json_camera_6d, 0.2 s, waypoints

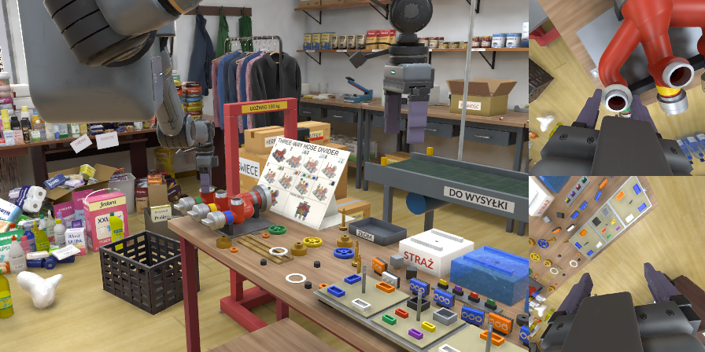R 255 -81 897, 2 97 25, 13 25 -96, 94. L -211 41 1782, 2 97 25, -2 25 -97, 53. Base. Camera 606, -2 -97 -25
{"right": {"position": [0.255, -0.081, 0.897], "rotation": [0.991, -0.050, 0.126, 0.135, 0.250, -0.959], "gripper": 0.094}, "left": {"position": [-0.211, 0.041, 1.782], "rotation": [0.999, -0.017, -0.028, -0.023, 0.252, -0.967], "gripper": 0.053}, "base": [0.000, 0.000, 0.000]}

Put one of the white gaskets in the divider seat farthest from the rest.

{"right": {"position": [0.255, -0.081, 0.897], "rotation": [0.991, -0.050, 0.126, 0.135, 0.250, -0.959], "gripper": 0.094}, "left": {"position": [-0.210, 0.042, 1.780], "rotation": [1.000, -0.020, -0.019, -0.014, 0.252, -0.968], "gripper": 0.064}, "base": [0.000, 0.000, 0.000]}
